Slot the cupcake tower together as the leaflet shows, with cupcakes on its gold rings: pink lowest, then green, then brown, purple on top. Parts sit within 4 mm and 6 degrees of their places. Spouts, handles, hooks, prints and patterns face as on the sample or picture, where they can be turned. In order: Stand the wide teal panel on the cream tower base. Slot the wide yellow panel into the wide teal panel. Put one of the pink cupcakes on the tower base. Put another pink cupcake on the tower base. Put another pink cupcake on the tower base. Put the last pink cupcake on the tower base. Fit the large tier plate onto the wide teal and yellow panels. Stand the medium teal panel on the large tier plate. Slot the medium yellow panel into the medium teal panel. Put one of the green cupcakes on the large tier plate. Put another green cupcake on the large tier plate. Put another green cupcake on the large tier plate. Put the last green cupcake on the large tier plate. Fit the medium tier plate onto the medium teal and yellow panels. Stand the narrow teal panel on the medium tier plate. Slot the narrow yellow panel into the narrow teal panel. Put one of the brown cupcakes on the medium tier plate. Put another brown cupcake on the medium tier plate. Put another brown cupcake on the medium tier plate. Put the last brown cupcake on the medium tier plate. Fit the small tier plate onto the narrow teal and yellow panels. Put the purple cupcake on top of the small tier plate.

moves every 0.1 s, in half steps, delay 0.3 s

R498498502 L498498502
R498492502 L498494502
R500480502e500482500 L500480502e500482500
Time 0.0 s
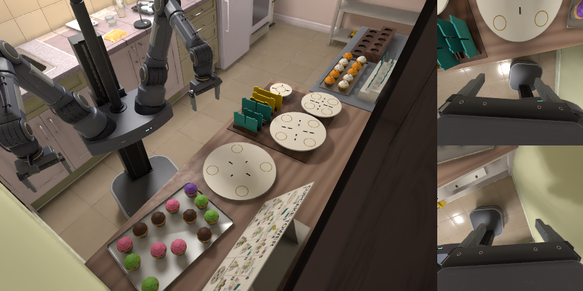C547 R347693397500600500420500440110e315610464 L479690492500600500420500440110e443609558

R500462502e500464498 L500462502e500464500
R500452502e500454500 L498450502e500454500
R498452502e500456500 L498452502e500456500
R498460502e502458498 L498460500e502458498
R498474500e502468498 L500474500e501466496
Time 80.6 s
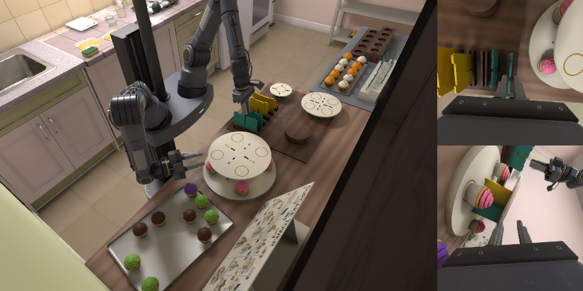C547 R476712433595503532484418555030e424632420 L524713502514598489442499418013e503600563

R503484483466482503500
R502482481466482503500e509470523
R503482483468482502500
R503484483468480502500
R502482481466480503500
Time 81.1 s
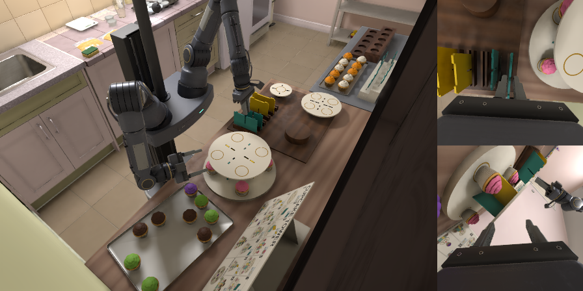C547 R477708428588516545473438574069e425623426 L524713502514598489442499418013e503600563

R502480481466480503500
R503482483466482503500
R502482481466482503500
R502482481464480503500
R502482481466480503500
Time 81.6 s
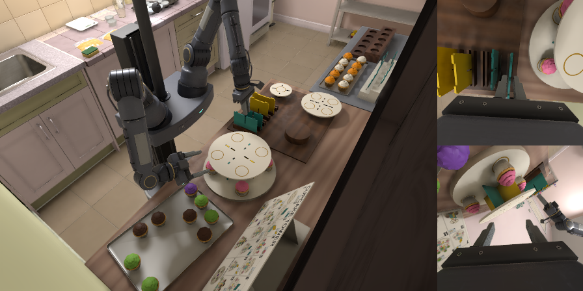C547 R478704423579532553460461583069e425617432 L524713502514598489442499418013e503600562

R502482481466482503500
R502480479466482503500
R502480479466482505500
R502482479466482505500
R502482479466482503500
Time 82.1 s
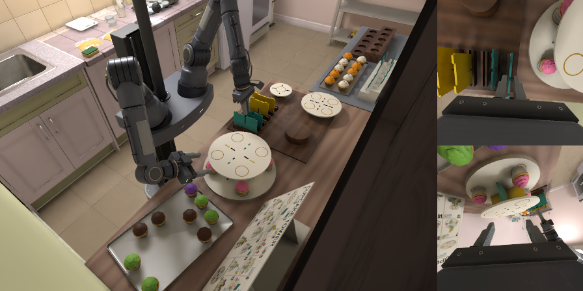C547 R479700417569550552446487583069e424611438 L524713502514598489442499418013e503600562

R502482479466480503500
R502482477466480503500
R504482477466482505500
R502484477468482504500
R502486477468480504500
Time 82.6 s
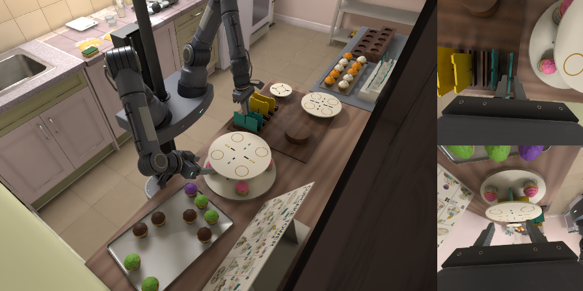C547 R480695411559567545433509573069e423607443 L524713502514598489442499418013e503600562

R502488477466480505500
R504490477468480504500
R502494477468478504500
R501498475469478506500
R502504477471478508500
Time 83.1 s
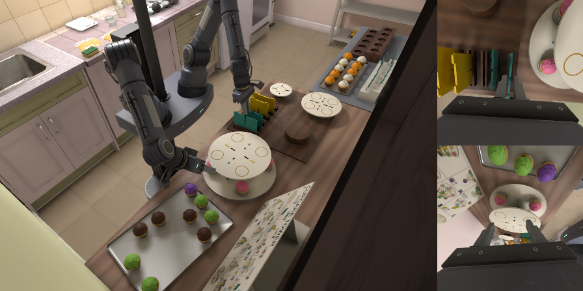C547 R481692404549581533421526555069e423604447 L524713502514598489442499418013e503600562

R502512477471476508500
R502526479473474509500
R500538480474472513500
R500544482476472513500
R500544482478472513500e538518495
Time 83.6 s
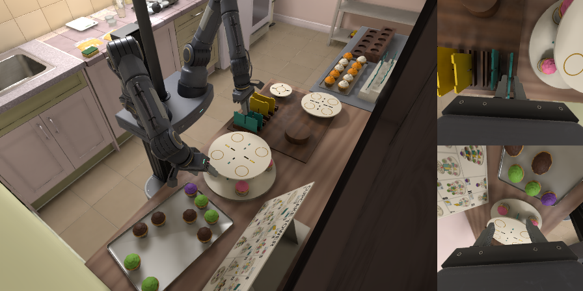C547 R481693398539590519410533529069e426605448 L524713502514598489442499418013e503600562

R500544480480470512500
R500546480478470513500
R500546480478470513500
R500546480480468512500
R500546480480468512500
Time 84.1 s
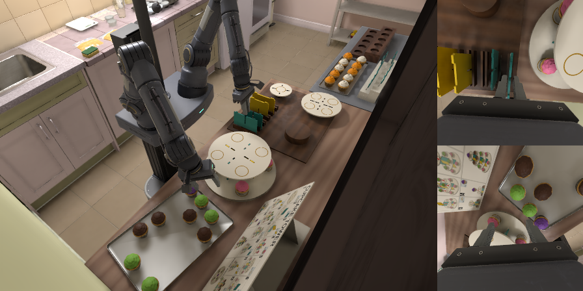C547 R482705392525597508403525498069e435609446 L524713502514598489442499418013e503600563

R500544480480470510500
R502544481480468510500
R502542479482468510500
R502538481484472509500
R501532484485478509500
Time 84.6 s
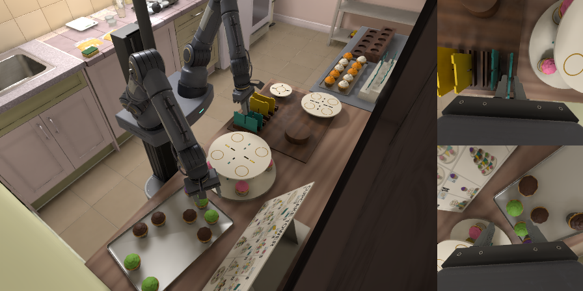C547 R483717386514599495406512467069e442614444 L524713502514598489442499418013e503600563

R500518492489486506500
R500504498
hold
hold
hold
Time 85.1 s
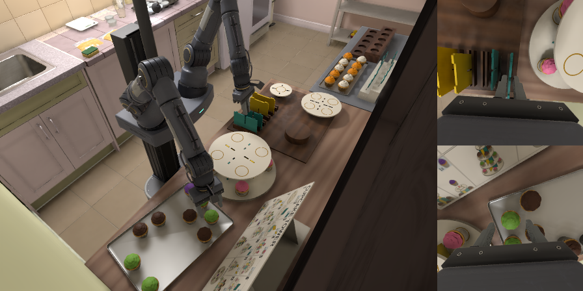C547 R483726382509599485415500448069e446618443 L524713502514598489442499418013e503600563

hold
L498500500
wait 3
L496512499500498498500
L496526499
L496538499502498500500
L500540502
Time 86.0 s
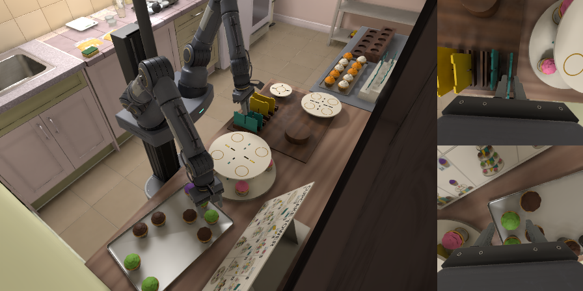C547 R483726382509599485414500448069e446618443 L524714502514598489442499418013e503600561

L500538502
L498532502
L498518502
L498506502
L498500502
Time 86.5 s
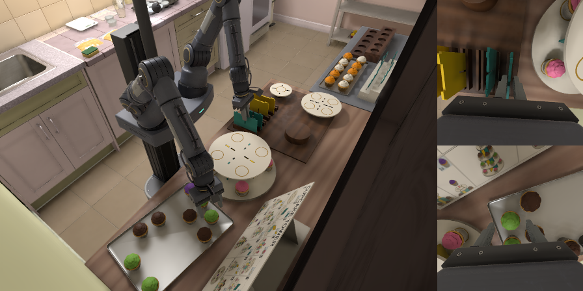C547 R483726382509599485414500448069e446618443 L524723501515598490443500418013e506603553

L498500502500500500487
hold
hold
hold
hold
hold
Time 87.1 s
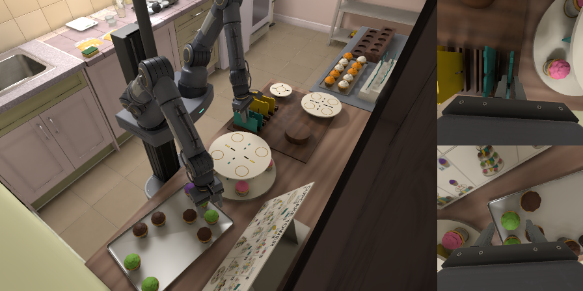C547 R483726382509599485414500448069e446618443 L524725501515598490443500418010e506604552

L498498500498500500500
hold
hold
L498476500
L496452499
L495434493498508500500
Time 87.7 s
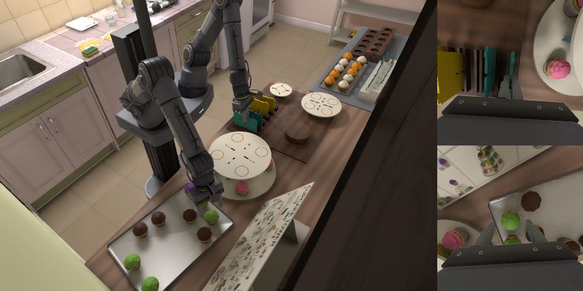C547 R483726382509599485414500448069e446618443 L524725502515598490443500418004e506604552

L493428485498520500500
L494430479500530500500
L493438475500534500500
L493442473500538500500
L493444473500540500500
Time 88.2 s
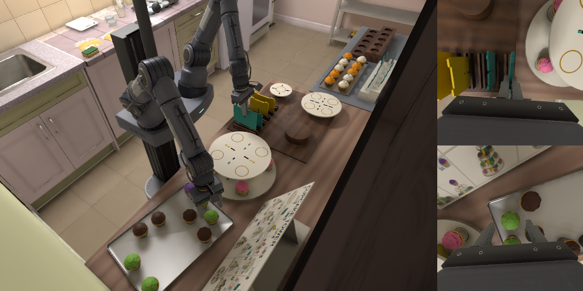C547 R483726382509599485414500448069e446618443 L523710499514598488433500426004e503600563

L492448471500538500500
L492450471500538500500
L491456467500538500500
L491464465500538500500
L490470459500538500500
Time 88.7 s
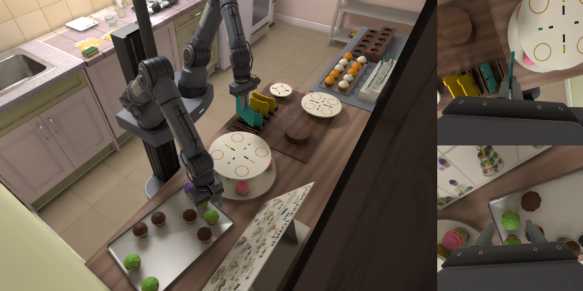C547 R483726382509599485414500448069e446618443 L521696491509598484412500452004e503599567

L489476457500538500500
L489484455500538500500
L489488453500538500500
L488494451500538500500
L486498448500538500500
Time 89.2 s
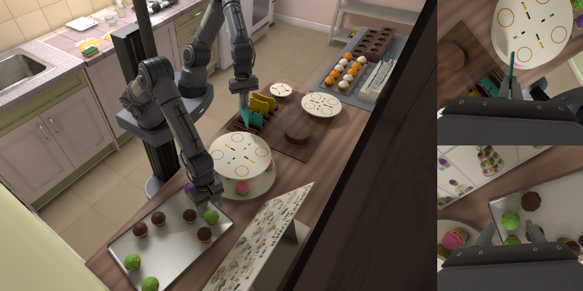C547 R483726382509599485414500448069e446618443 L519689480503598483401500485004e507602562

L485504446500538500500
L487508444500538498500
L487510444498538498500
L485510444498538500500
L487510444500538500500
